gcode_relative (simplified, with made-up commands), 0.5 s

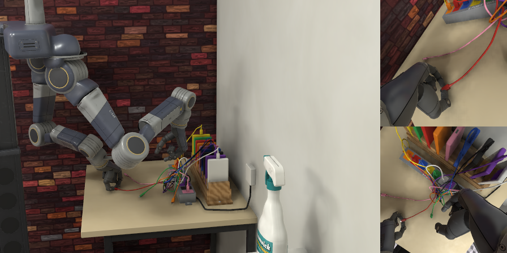R 419 -122 163, -65 35 -68, 71 -5 -70, 17, tips 15 24 124, 15 69 125, 7 44 74, -10 40 66, -21 39 60. L 272 27 -4, -1 -1 -100, -74 -67 1, 1, tips 18 -35 106, 20 -57 108, 7 -44 64, -10 -42 57, -22 -41 52. Base. Camera -204 -1754 739, 40 88 -26, 91 -41 -1

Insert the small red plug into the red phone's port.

T1 G91 G1 X0.0 Y0.0 Z0.0 A0.0 B0.0 C0.0 S17.4
T2 G91 G1 X0.5 Y-0.6 Z22.7 A0.0 B-0.2 C0.2 S0.0
T2 M100 (middle) 0.0 -1.1 -1.3
T2 M100 (ring) -0.9 -0.9 -0.9
